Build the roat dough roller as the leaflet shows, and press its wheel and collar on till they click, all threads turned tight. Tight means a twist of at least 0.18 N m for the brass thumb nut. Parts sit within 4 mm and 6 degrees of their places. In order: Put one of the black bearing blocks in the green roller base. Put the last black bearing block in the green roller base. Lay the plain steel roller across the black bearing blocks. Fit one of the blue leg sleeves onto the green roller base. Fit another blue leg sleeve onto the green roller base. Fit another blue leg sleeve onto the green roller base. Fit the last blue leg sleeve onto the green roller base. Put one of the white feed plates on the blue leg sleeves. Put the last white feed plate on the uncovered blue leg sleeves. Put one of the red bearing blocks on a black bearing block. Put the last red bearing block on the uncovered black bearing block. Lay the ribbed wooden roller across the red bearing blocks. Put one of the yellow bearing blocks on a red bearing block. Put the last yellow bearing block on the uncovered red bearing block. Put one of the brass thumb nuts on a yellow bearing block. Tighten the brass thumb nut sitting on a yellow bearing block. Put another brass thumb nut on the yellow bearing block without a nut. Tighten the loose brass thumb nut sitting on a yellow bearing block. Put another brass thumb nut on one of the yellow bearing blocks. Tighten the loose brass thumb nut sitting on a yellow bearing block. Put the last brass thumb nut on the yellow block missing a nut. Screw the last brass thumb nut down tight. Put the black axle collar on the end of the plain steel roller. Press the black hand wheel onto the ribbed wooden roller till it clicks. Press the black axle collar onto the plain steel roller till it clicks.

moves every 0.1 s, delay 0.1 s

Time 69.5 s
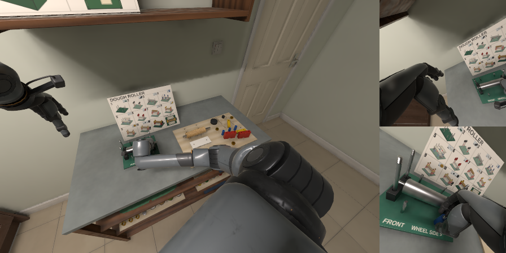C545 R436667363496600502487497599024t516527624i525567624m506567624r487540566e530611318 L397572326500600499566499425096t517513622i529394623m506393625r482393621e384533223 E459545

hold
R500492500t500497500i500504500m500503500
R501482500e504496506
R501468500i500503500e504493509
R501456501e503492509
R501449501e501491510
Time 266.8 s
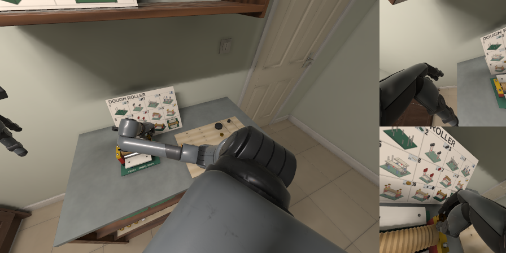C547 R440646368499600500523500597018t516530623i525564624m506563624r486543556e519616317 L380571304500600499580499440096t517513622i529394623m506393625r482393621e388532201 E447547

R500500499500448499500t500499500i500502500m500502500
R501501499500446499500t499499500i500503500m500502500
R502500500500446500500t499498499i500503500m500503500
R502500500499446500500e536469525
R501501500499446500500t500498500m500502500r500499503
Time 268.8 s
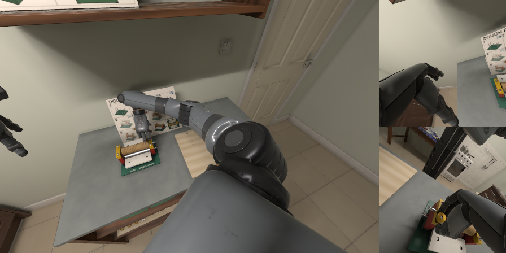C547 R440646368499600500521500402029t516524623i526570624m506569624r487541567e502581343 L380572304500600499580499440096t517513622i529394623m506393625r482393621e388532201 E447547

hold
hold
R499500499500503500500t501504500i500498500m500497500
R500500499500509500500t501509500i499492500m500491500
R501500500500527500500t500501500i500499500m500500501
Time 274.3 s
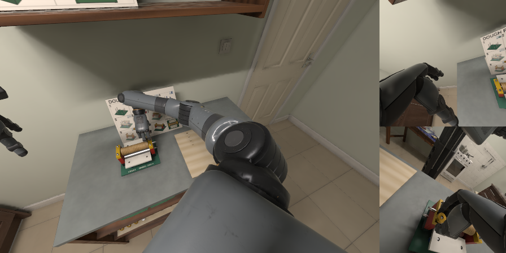C547 R439646368499600499518499402024t517526623i525567625m506566625r487540566e501581343 L380572304500600499580499440096t517513622i529394623m506393625r482393621e388532201 E447547

R502500500500544500500t500504500i500501500m500500499
R502500500500552501500t501505498i500496499m500497498e557512506
R501501500500554501500t502513496i499492498m500491497r500500497
R500500500500554501500t503519493i499489496m500488495
R500500500500554501500t503518494i499490497r500500497
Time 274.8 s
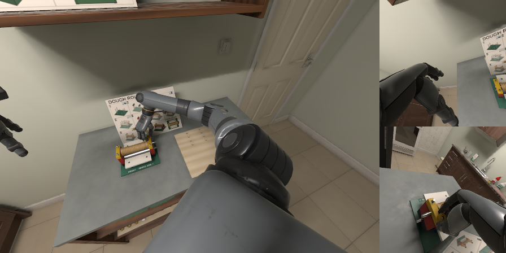C547 R440646368500600501438501421016t516531623i525564625m506564625r487540565e524587345 L380572304500600499580499440096t517513622i529394623m506393625r482393621e388532201 E447547

R500500500500553501500m500490496r500500497
R500500499500552501500r500500497e539508488
R499500499500551501500r500500497e529520480
R499499499500551502500r500500497
R498499499500551501500
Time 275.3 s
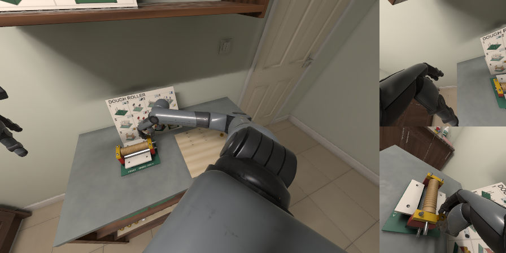C547 R440646368501600500400501508016t517531623i525564624m506563624r487540560e547592339 L380571304500600499580499440096t517513622i529394623m506393625r482393621e388532201 E447547

R498499499500553501500e492537471
R498499500500554501500t502518494r500501499
R498499500500554500500
R498499500500554499500
R498499501501554500500r500501499
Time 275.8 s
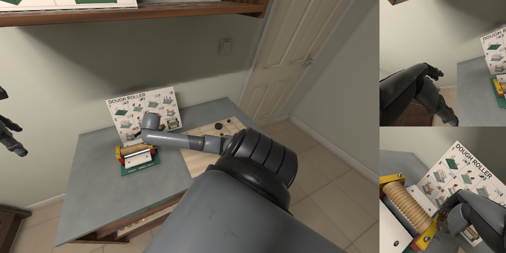C547 R440646368499600499453500588016t516531623i525564624m506563624r487541558e541610324 L380571304500600499580499440096t517513622i529394623m506393625r482393621e388532201 E447547

R498499501501554500500e448513484
R498499500500552499500
R498499500500536499500
R499499500500515499500
hold
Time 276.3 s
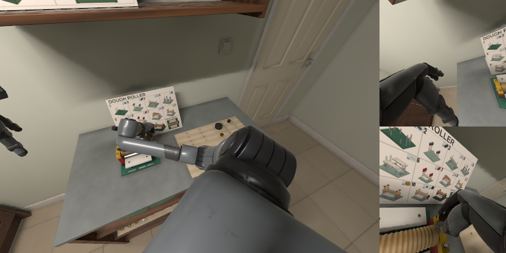C547 R440646368499600500532500595016t515531623i525563624m506563624r487542557e518616315 L380571304500600499580499440096t517513622i529394623m506393625r482393621e388532201 E447547

hold
R499499500500497499500t504516495i499493498m500492497r500501500
R500499500500491499500t501507498i500497499m500497499
R500499500500474500500t499500500i500501500m500501500r500499500
R500499500500456500500t499499500i500501500r500499500e545494515
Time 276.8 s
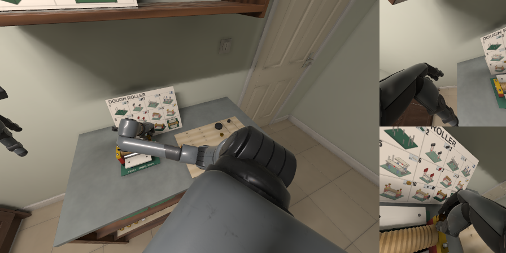C547 R440646368500600500522500597017t516530623i525564624m506563625r486543557e518616316 L380571304500600499580499440096t517513622i529394623m506393625r482393621e388532201 E447547

R501500499500448500500t500499500i500502500m500502500
R502501499500446500500t500499500i500503500m500502500
R502501500500446500500t500497500i500505500m500505500
R501500500500446500500t500496500r500499505
R501500500500446500500t501496500r500498506
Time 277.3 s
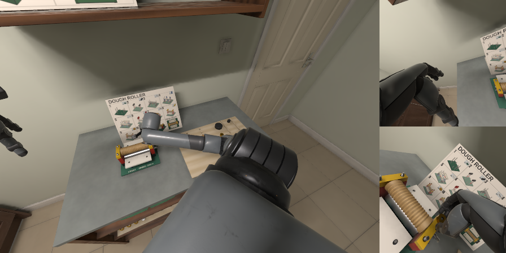C547 R440646368500600501432499574025t516526624i525568624m506568625r487542557e541610324 L380571304500600499580499440096t517513622i529394623m506393625r482393621e388532201 E447547

R501501500500446500500t501498500r500499506
R501500501499447500500t501500500r500500505
R501500502499448500500
R500499502499448500500r500500502
R500499501499447500500r500500501
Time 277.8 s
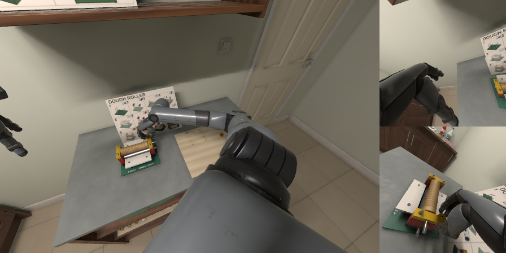C547 R440646368500600501401500483029t517524624i526569624m506570625r487540566e546591339 L380571304500600499580499440096t517513622i529394623m506393625r482393621e388532201 E447547

R499499500499446500500
R499499499499446500500
R499500499499446500500
R500501499500446499500
R499500499501446499500
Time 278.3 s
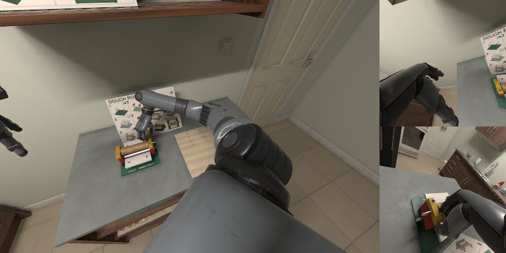C547 R440646368499600500462499408029t517524624i526569624m506570625r487540566e522586345 L380571304500600499580499440096t517513622i529394623m506393625r482393621e388532201 E447547

R499500499500449499500
R500499500500467499500
R500499500501488499500i500501501
hold
R501500500500500500500
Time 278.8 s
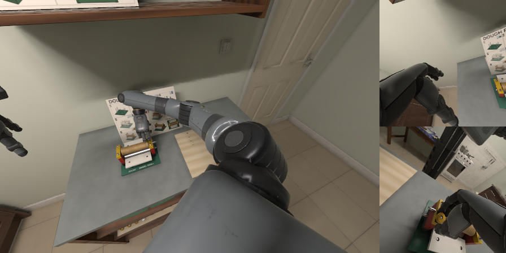C547 R439646368499600500521500402030t517524624i526570625m506570625r487540566e502581343 L380572304500600499580499440096t517513622i529394623m506393625r482393621e388532201 E447547

Ri500499500
hold
Ri500499499
R500500500t500502500i500496499m500497500
R501500501500502500500t500508500i499494500m500492500
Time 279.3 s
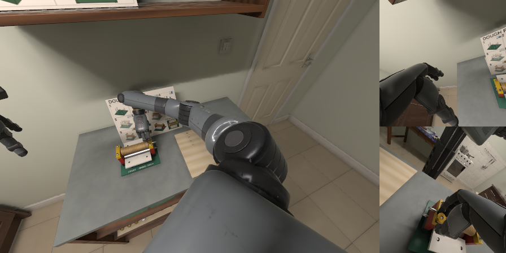C547 R439646368499600499521500402029t517524624i526569625m506569625r487540566e501581343 L380571304500600499580499440096t517513622i529394623m506393625r482393621e388532201 E447547

R501500500500507500500i499492500m500494500
R501500500500525500500t500504500i500501500m500494500
R501501500500543500500t500502499i500498499m500497499
R501501500500551500500t501511497i500494498m500494497r500500498e555511506
R502500500500553501500t502518494i499489497m500492496r500500497
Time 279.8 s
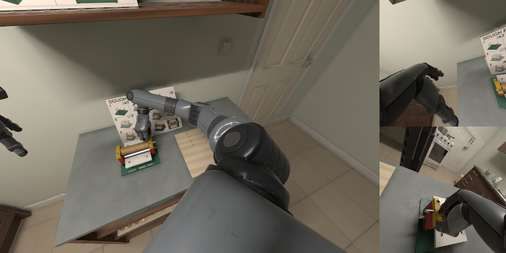C547 R440646368500600500476500403018t516529624i525565624m506563625r487540566e511584344 L380571304500600499580499440096t517513622i529394623m506393625r482393621e388532201 E447547

R501500500500554501500t503520493i499488497m500491496r500500497
R500500500499554501500r500500497
R500500500500553501500r500500497
R500500499500552501500r500500497e541509487
R499500498500551501500t503518494r500500497e530521479
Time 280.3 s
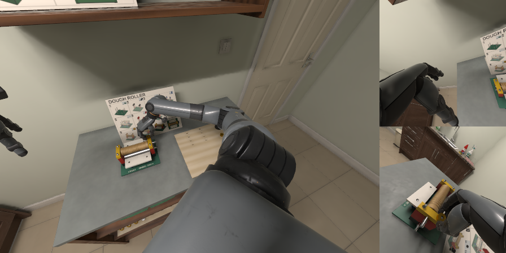C547 R440646368501600501405501468016t516532623i525565625m506562624r487540561e540588343 L380571304500600499580499440096t517513622i529394623m506393625r482393621e388532201 E447547

R499499499500551501500
R499499499500551501500r500501498e506532473
R498499499500553501500
R498499499500554500500
R498499499500554500500r500501499
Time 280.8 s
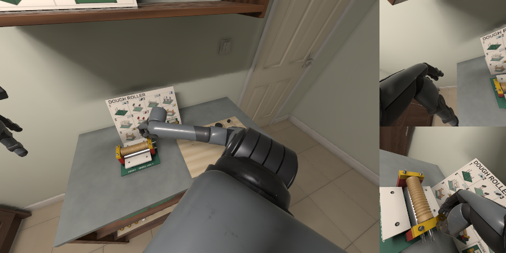C547 R440646368500600500421500561016t516531623i525564625m506562624r487541558e547603330 L380571304500600499580499440096t517513622i529394623m506393625r482393621e388532201 E447547

R498499500501554500500
R498499500500554499500e453519482
R498499500500554499500t507520494r500501499
R497499500500553499500
R497499499500538499500
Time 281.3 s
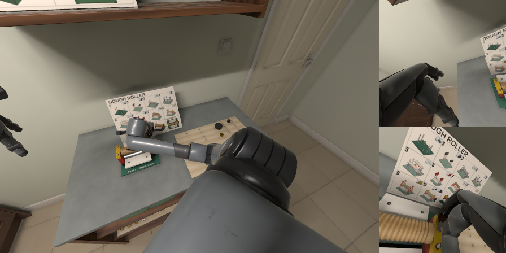C547 R440646368499600500509500600015t513530623i525563624m506561624r486543557e527616318 L380571304500600499580499440096t517513622i529394623m506393625r482393621e388532201 E447547

R497499499500517499500t509521493i499492497m500493497
hold
hold
Rt509518494m500494497
Rt504508498i500496499m500497499
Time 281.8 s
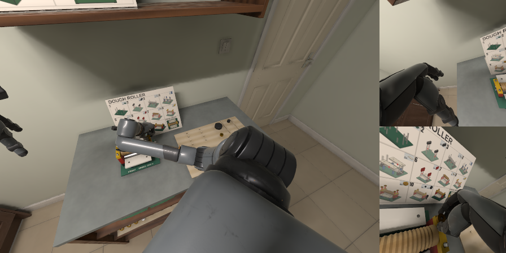C547 R440646368499600500533500594015t513531623i525563624m506561624r486543556e516617315 L380571304500600499580499440096t517513622i529394623m506393625r482393621e387532201 E447547

Rt499500500i500499500m500500501
Rt500499500i500501500m500501500
Rt500499500i500502500m500501500
Rt501499500i500503500m500502499
Rt501497500i500504500m500503499
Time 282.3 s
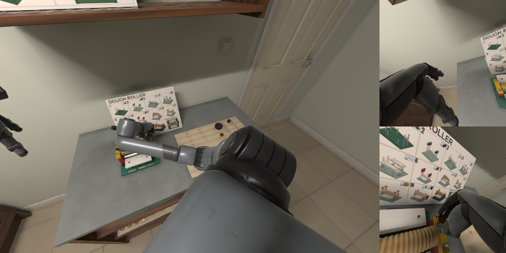C547 R440646368499600500533500594020t512528623i525565624m506564625r486543556e516617315 L380571304500600499580499440096t517513622i529394623m506393625r482393621e388532201 E447547

Rt503494500i500505500m500507499r500498504
Rt503495500m500507500r500499505
Rt503497500m500504500r500499505
Rt503498500r500499506
Rm500499500
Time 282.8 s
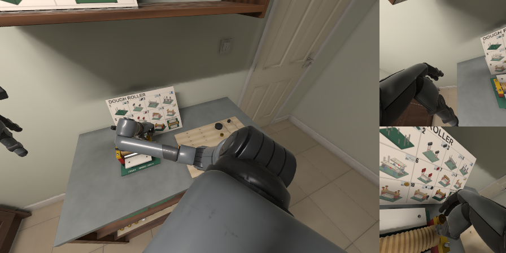C547 R440646368499600500533500594031t516524623i526570625m506572624r487541562e515616315 L380571304500600499580499440096t517513622i529394623m506393625r482393621e388532201 E447547

Rt502498501r500499504
Rm500499501
hold
R500501500500499500500
R500501500500483500500
R500502500500461500500e542497514
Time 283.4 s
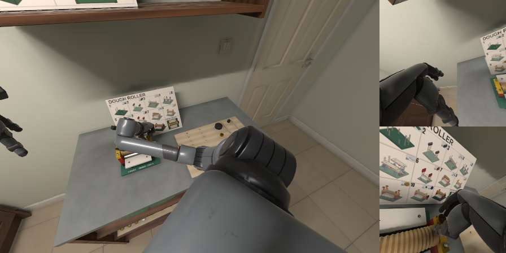C547 R440646368499600500529501596031t517523624i526570625m506570625r487540567e516616315 L380571304500600499580499440096t517513622i529394623m506393625r482393621e388532201 E447547

R502502500500448500500
R504503499500444500500
R504503499501443500500t498499500
R502503500501443500500t498500500e542471525
R501501500500443500500t498500500
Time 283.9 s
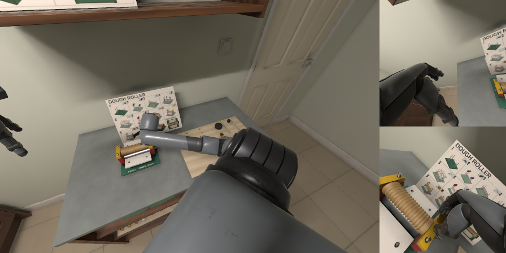C547 R440646368500600500437500578032t518522624i526570625m506570625r487540567e539611323 L380571304500600500580499440096t517513622i529394623m506393625r482393621e387532201 E447547

R502502501500443500500t498500500
R502501502500445501500
R501499502500448501500e492469525
R501499502500448501500
R500499501499447501500
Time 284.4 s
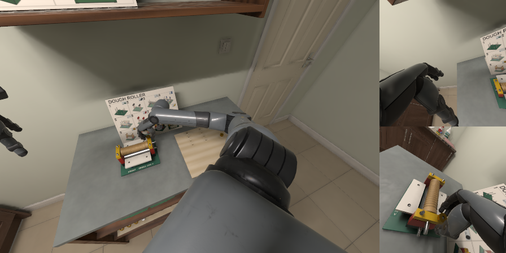C547 R440647368501600501401501486031t516523624i526570625m506570625r487540567e547592339 L380571304500600499580499440096t517513622i529394623m506393625r482393621e388532201 E447547

R499497501499456501500
R500499499499477500500
R501501499
hold
hold
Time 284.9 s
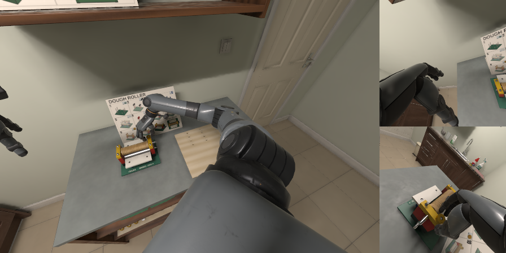C547 R440646368499600500420499440031t516523624i526570624m506570625r487540567e535588343 L380572304500600499580499440096t517513622i529394623m506393625r482393621e388532201 E447547

hold
hold
R502502500
R503501500i500501501
hold
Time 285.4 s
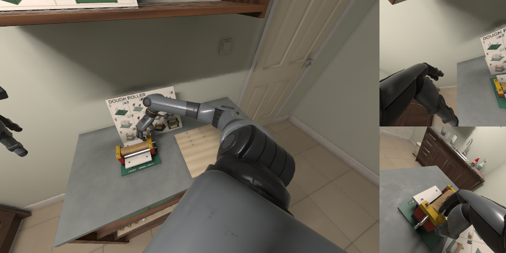C547 R440645368499600500420499440031t516523624i526571624m506570625r487540567e535588344 L380572304500600499580499440096t517513622i529394623m506393625r482393621e388532201 E447547

hold
hold
hold
Rt500506500i499493500m500494500
Rt500512500m500489500
Ri499492499m500494500
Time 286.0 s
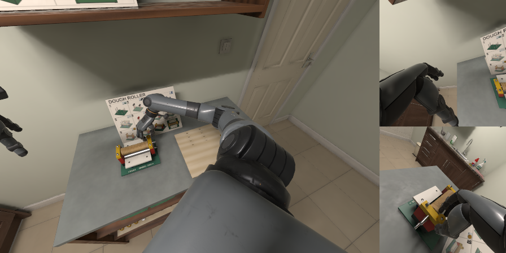C547 R440645368499600500420499440021t516528624i525567625m506565625r487540567e535588344 L380571304500600499580499440096t517513622i529394623m506393625r482393621e388532201 E447547

R501502500t500500499i499493499m500494499
Rt502513495i499492497m500493496r500500499
Rt504527489i499486495m500486493r500500497
Rt506538483i499482493m500482491
Rt505533486i499484494m500485493r500500497
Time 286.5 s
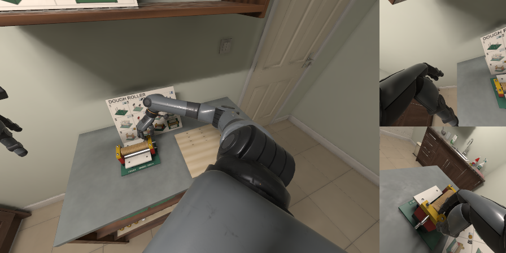C547 R440646368499600500420499440016t516530623i525563624m506562624r487540565e535588343 L380571304500600499580499440096t517513622i529394623m506393625r482393621e388532201 E447547

Rt506536484i499482494m500483492r500500497
Ri499482493r500500497
Rr500500497
Rr500500497
hold
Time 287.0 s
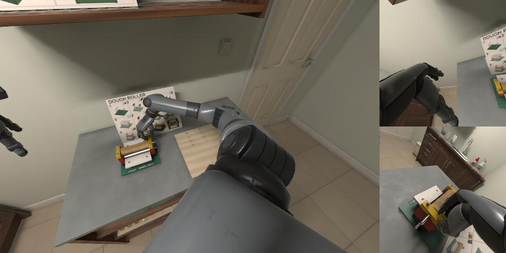C547 R440646368499600500420499440015t515531623i525562624m506562624r487540560e535588344 L380571304500600499580499440096t517513622i529394623m506393625r482393621e388532201 E447547

R500501500500512500500r500501498
R500501500500533499500
R500500500500538500500
R500500500500522501500t510535483m500482491r500501499
hold
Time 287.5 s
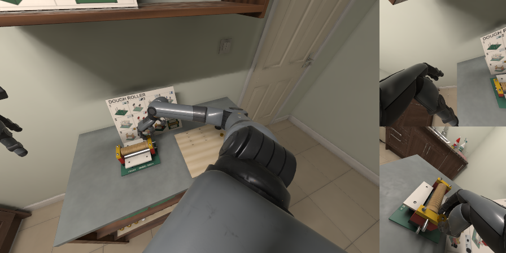C547 R440646368500600500403500475015t511531623i525562624m506563625r487541558e543589342 L380571304500600500580499440096t517513622i529394623m506393625r482393621e388532201 E447547

hold
hold
R500500500500514500500
R500500500500526500500t512535484r500501499
R500500499500519500500
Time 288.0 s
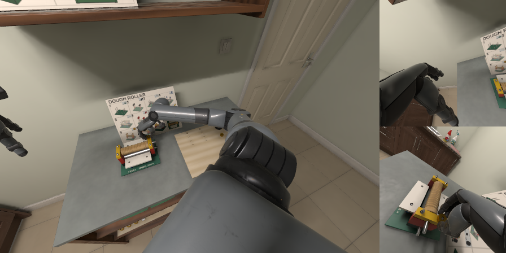C547 R440646368500600500400500490015t513531623i525562624m506563624r487542557e546589341 L380571304500600499580499440096t517513622i529394623m506393625r482393621e388532201 E447547

R500500500500507500500
R500500500
hold
Rt512536483
hold
hold
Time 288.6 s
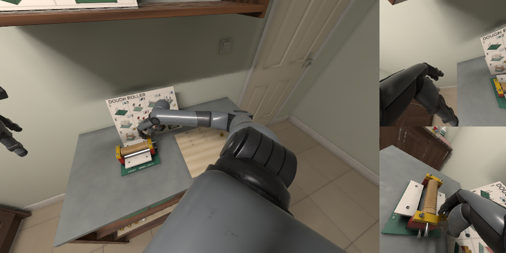C547 R440646367500600500400500501015t517531623i525562624m506563624r486543556e548590339 L380571304500600499580499440096t517513622i529394623m506393625r482393621e388532201 E447547

R501500502t505533484m500481491
hold
Rt502533485
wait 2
R501500502500518500500t501533484m500480490e505512491
R501500502500533500500
R501500502501525500500
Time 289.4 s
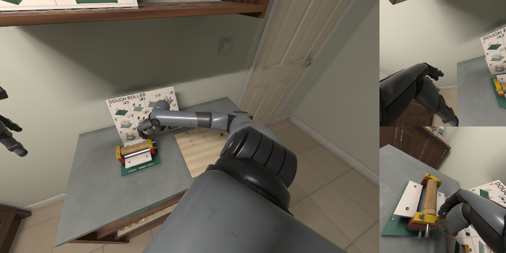C547 R440646367500600500401500511013t520533623i525560624m506564624r486543556e549592338 L380571304500600499580499440096t517513622i529394623m506393625r482393621e388532201 E447547

R501500504501510500500i499486494
hold
hold
Rt505526490i499490497m500482493
Rt502509497i500497499m500494498
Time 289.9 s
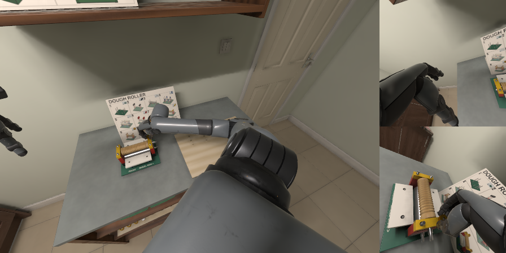C547 R440646367499600500405499532014t516532623i525559624m506565625r486543556e550596335 L380571304500600500580499440096t517513622i529394623m506393625r482393621e388532201 E447547

Rt500499500i500501500m500501500
Rt500499500
Rt500499500i500501500m500501500
Rt500499500i500501500m500502500
Rt500494500i500505500m500505500r500499502
R501500501t500492500i501507500r500499505
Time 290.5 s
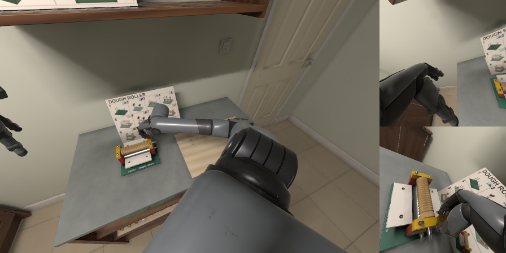C547 R440645368499600500406499533020t516529623i525564624m506568625r486543556e550596335 L380571304500600499580499440096t517513622i529394623m506393625r482393621e388532201 E447547

Rt500495500i501508500m500502499r500497506
Rt501498500m500499499r500498506
Ri500501500r500499505
Ri500498500r500500504
hold
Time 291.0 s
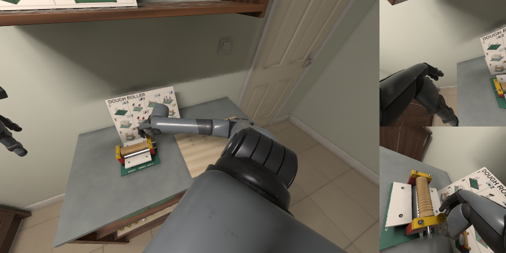C547 R440646368500600500406499533032t517523623i526572624m506571624r487540564e550596335 L380571304500600499580499440096t517513622i529394623m506393625r482393621e388532201 E447547

hold
hold
hold
R499500499
hold
hold
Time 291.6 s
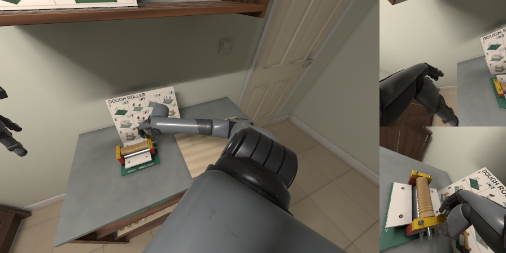C547 R440646368500600500406499533031t517523623i526570624m506571624r487540566e550596335 L380571304500600499580499440096t517513622i529394623m506393625r482393621e388532201 E447547

hold
R501499501500482500500
R501499502500464499500
R501499503500457500500e486478518
R500500502500457500500
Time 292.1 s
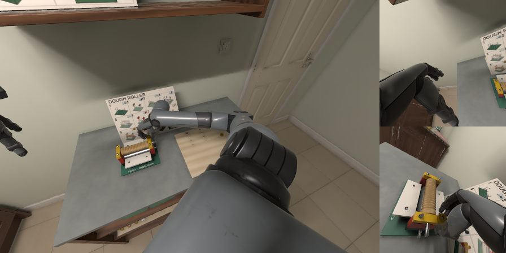C547 R440646368501600501400501499031t517523623i526570624m506570624r487540566e548591339 L380571304500600500580499440096t517513622i529394623m506393625r482393621e388532201 E447547

R499500500500456500500
R499499499499459500500
R499498499499474501500
hold
hold
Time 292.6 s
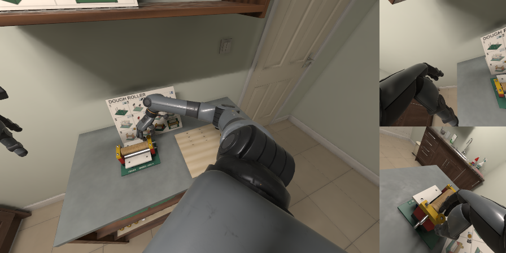C547 R440646368499600500420499439031t517523623i526570624m506570624r487540566e536587344 L380572304500600499580499440096t517513622i529394623m506393625r482393621e388532201 E447547

hold
Ri500501500
Rt500504500i500496500m500495500
Rt500510500i499490500m500489500
Rt500511500i499490500
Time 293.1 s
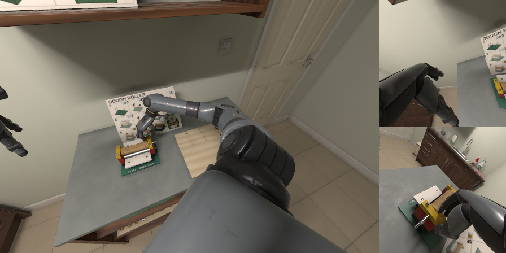C547 R440646368499600500420499440027t517525623i525568624m506568624r487540566e535587344 L380572304500600499580499440096t517513622i529394623m506393625r482393621e388532201 E447547

Rt500503500i500499500m500499500
Rt501513496i500496498m500495497r500501498
Rt503526489i499489495m500488493r500500497
Rr500500497
Rt502523491i499488496m500486494r500500497
